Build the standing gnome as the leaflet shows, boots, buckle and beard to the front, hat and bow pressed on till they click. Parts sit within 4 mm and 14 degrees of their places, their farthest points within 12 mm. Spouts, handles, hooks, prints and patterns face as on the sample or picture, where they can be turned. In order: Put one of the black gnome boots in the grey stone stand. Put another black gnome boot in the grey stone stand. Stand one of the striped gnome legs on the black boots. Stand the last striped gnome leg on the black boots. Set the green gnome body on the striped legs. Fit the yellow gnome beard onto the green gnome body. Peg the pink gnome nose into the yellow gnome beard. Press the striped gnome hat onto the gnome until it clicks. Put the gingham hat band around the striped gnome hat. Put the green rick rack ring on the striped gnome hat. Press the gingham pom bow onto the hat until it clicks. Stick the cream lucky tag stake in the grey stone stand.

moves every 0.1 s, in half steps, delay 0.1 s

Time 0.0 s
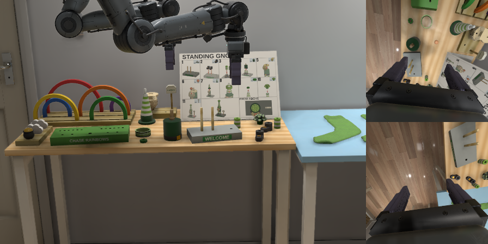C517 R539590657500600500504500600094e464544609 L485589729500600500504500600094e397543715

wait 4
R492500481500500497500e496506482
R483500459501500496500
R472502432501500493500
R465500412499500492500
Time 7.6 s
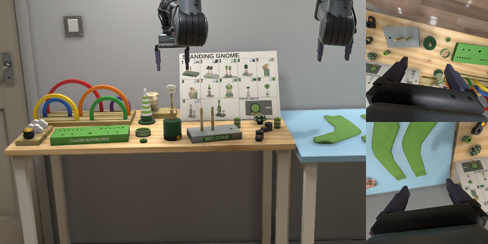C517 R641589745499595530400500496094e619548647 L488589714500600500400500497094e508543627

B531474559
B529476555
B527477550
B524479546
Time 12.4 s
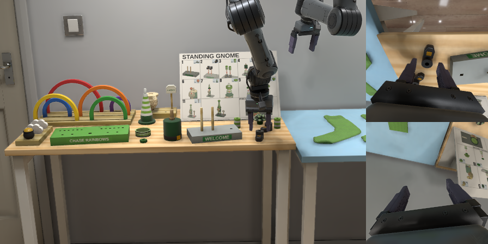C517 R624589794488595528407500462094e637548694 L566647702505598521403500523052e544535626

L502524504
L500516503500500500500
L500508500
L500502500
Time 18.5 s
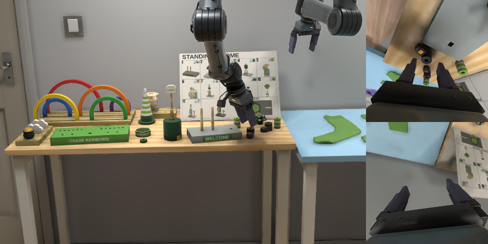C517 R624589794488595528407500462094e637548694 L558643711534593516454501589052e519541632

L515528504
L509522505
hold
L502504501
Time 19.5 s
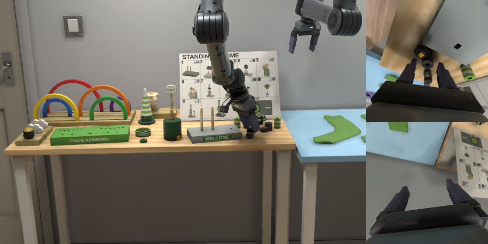C517 R624589794488595528407500462094e637548694 L561648712534593516455501589050e520543635

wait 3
L500500500500500500492
hold
hold
L500484500
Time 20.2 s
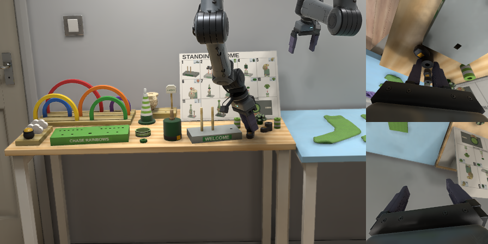C517 R624589794488595528407500462094e637548694 L561648712534593516455501589029e520543635

L497466500
L493444499500494500500
L487426500500488500500
L471416498500484500500e501468450
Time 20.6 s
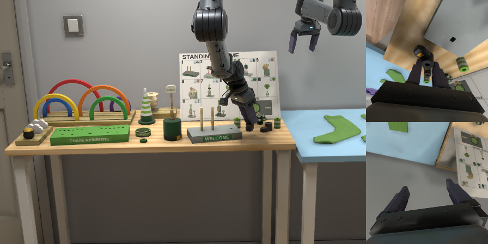C517 R624589794488595528407500462094e637548694 L559636712533593518451501587029e519539629

L454414500500480500500
L438422498500478500500
L426432498500480500500
L414444497500480500500
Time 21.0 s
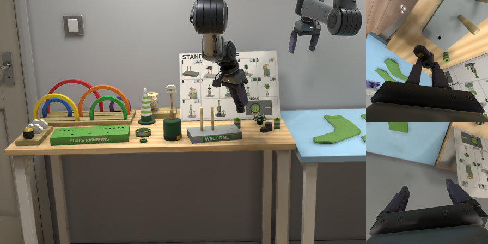C517 R624589794488595528407500462094e637548694 L547619711530593523438501579029e517532620

L407454496500480500500
L402466495500482500500
L404474494500484500500
L414480497500486500500
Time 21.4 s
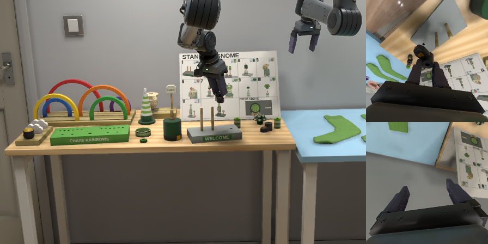C517 R624589794488595528407500462094e637548694 L523610710526593527427500569029e510528617

L428488498500488500500
L453496499500492500500e487496500
L473500499
L487502500499498502500
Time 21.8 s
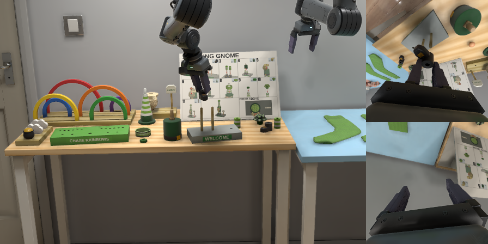C517 R624589794488595528407500462094e637548694 L514609710525593528424501565029e505527617

L494502501
hold
hold
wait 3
L500516500501500498500
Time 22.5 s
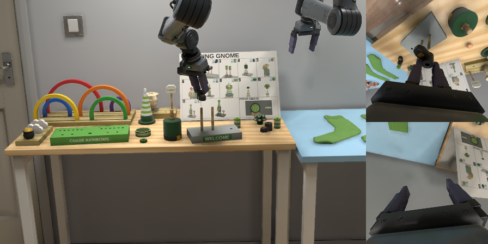C517 R624589794488595528407500462094e637548694 L514610710524593528424500565029e505527617

L500534500501502498500
L502536501
L500530500
L500524500
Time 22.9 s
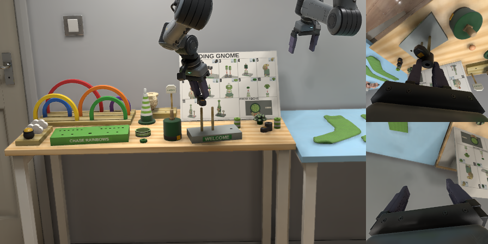C517 R624589794488595528407500462094e637548694 L514616710525593528424501565029e506529618

L500522500
L500526500
L500532500
L500544500
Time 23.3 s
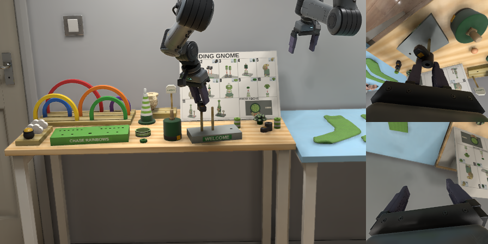C517 R624589794488595528407500462094e637548694 L514623710525593528424501565029e507531620

L500554500
L500558500
L500558500
L499548502
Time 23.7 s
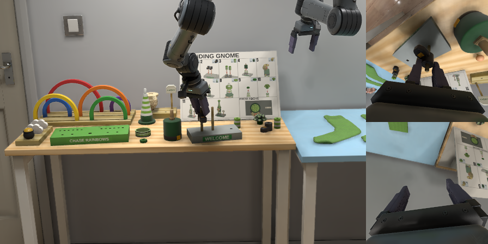C517 R624589794488595528407500462094e637548694 L514635710525593528424501565029e509534624

L500534500
L500524500
L500518500e508508506
Le508504503
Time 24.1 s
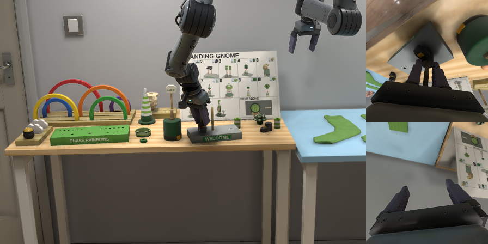C517 R624589794488595528407500462094e637548694 L514641710525593528424500565029e510536627

hold
hold
hold
L501502498500500500510
L501502498500500500508
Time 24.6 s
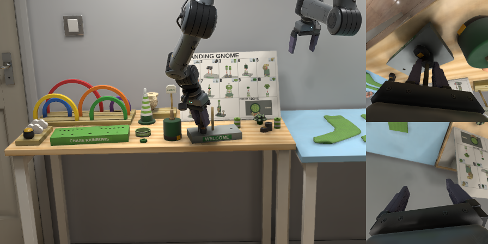C517 R624589794488595528407500462094e637548694 L514641710525593528424500565029e510536627

hold
L500502500
hold
hold
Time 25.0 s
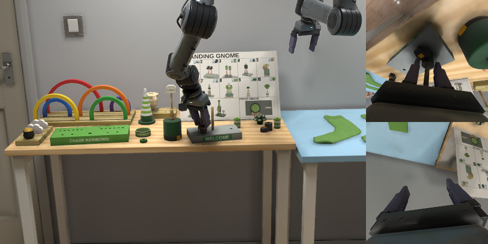C517 R624589794488595528407500462094e637548694 L514642710525593528424500565037e510537627

hold
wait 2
L498482496
L495462494
L492446491
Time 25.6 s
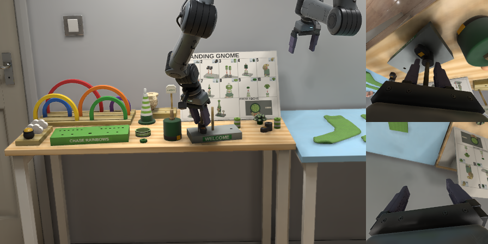C517 R624589794488595528407500462094e637548694 L514637710525593528424500565037e509535625

L492436491500500500515
L496430492500502500500
L506434495499506502500
L534450506498516506500
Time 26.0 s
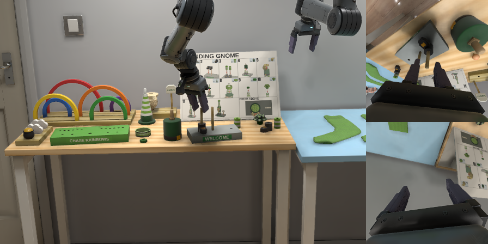C517 R624589794488595528407500462094e637548694 L514622708524593527427500568048e506529619

L562470515497526510500e509508505
L577486522496530512500e517520518
L581498523496532512500e515526527
L580508524496534512500
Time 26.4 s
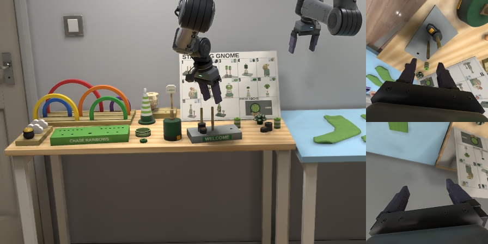C517 R624589794488595528407500462094e637548694 L528619712522596520442496581052e509533622

L581516523495534514500
L580524521495532514500
L580530521496532512500
L578534523496532512500
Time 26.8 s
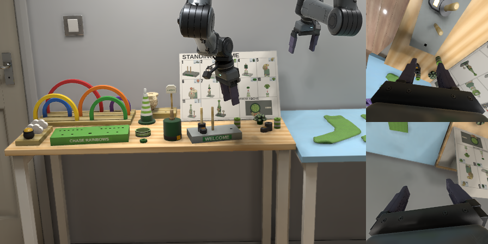C517 R624589794488595528407500462094e637549694 L546624717516598511464495593052e508539632

L578536523495534514500
L580538521495534514500
L580538521496532512500
L580538521496532512500
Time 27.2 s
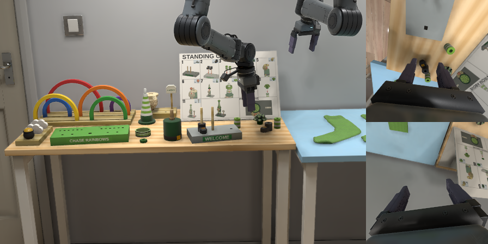C517 R624589794488595528407500462094e637549694 L563632721508600505489496599052e506547652

L577538522494532511500
L562536518495528509500
L546534513497522508500
L525528507
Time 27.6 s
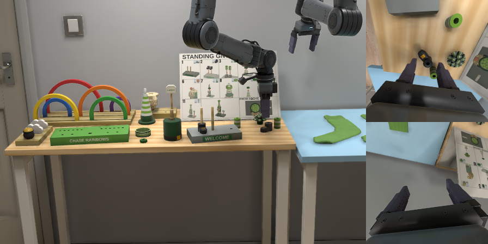C517 R624589794488595528407500462094e637549694 L577641725500600500511500599052e514552669

L512518504
L503510500500500500500
L501506498
hold
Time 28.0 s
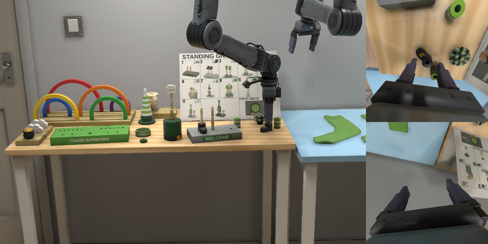C517 R624589794488595528407500462094e637549694 L578644726500600500512500599052e516552672

L500500500
hold
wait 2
L502514501
L503528502
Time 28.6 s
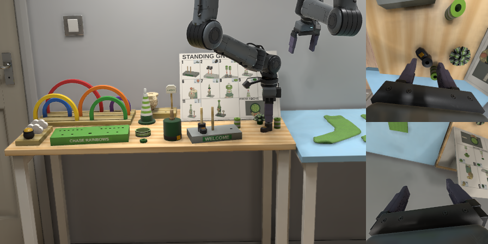C517 R624589794488595528407500462094e637549694 L578645726500600500512500599052e516552672

L503528502
L500522503
L499512502
L500504500
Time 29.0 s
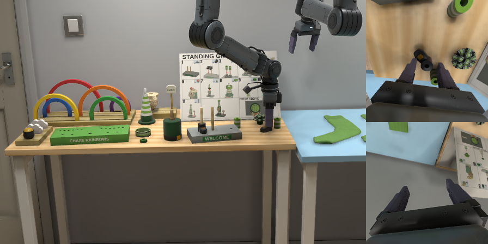C517 R624589794488595528407500462094e637549694 L579650726500600500512500599052e518552674

hold
L500500500500500500471
hold
hold
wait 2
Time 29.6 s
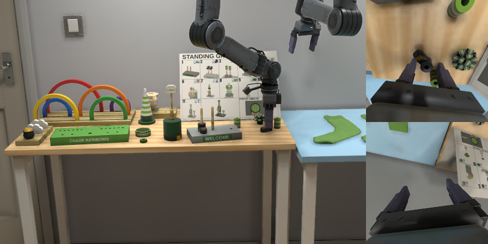C517 R624589794488595528407500462094e637549694 L579650726500600500512500599035e518552674

hold
hold
hold
L501500498500500500492
hold
L500500500
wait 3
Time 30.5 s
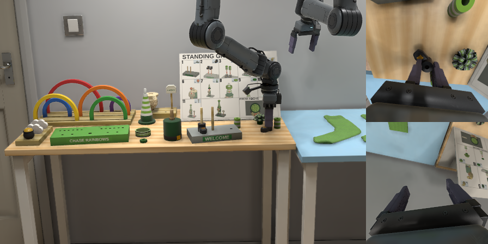C517 R624589794488595528407500462094e637549694 L579650726500600500512500599029e518552674

hold
L498486499
L494470498500496500500
L476466492500486500500
L459468488500476500500
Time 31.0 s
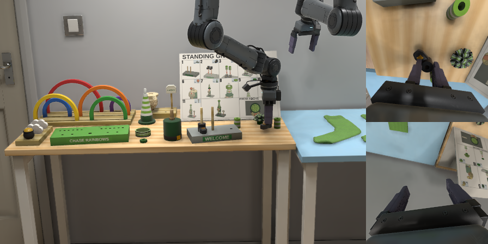C517 R624589794488595528407500462094e637549694 L577644726500600500507500600029e515552671

L448464485500470500500
L444460484500466500500
L442460483500464500500
L441462482500464500500
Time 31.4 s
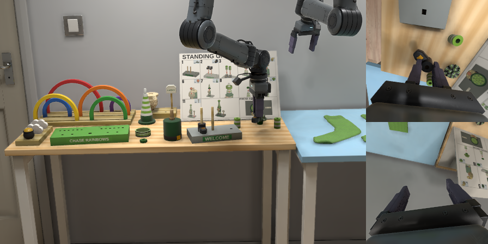C517 R624589794488595528407500462094e637549694 L563635722500600500479500598029e508549658

L442462483500466500500
L442460483499466502500
L442460483499464502500
L442460483500464500500
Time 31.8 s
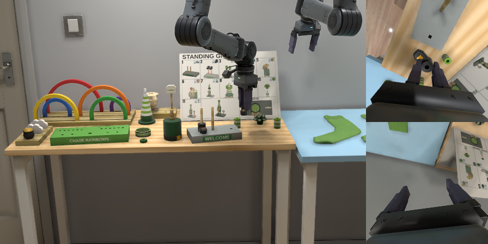C517 R624589794488595528407500462094e637549694 L550626718500600500453500588029e506545645

L442460483500466500500
L442460483499466502500
L444462484499466502500
L445466485502468501500
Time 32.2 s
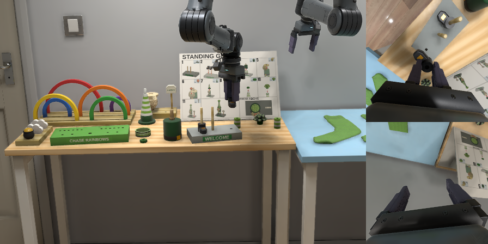C517 R624589794488595528407500462094e637549694 L538617714500600500432500573029e511540632

L453476486502474501500
L460488489500482500500
L472500494500490500500
L481508495
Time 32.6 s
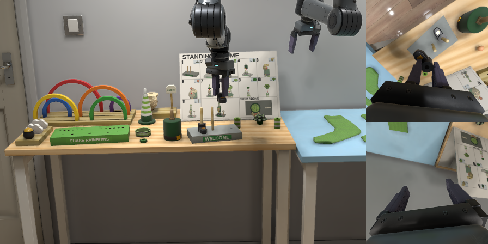C517 R624589794488595528407500462094e637549694 L530615712500600500424500565029e519537625

L487506497
L496502499
L500502500
hold
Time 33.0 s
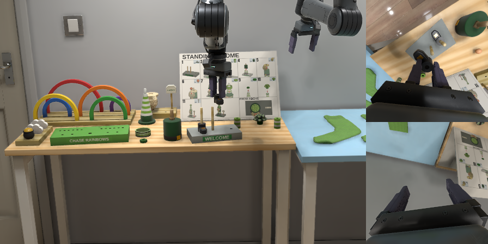C517 R624589794488595528407500462094e637549694 L529616712500600500424500565029e519537625

L500500500
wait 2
L485500496499504502500
L472502491499506502500
L473508492500506500500
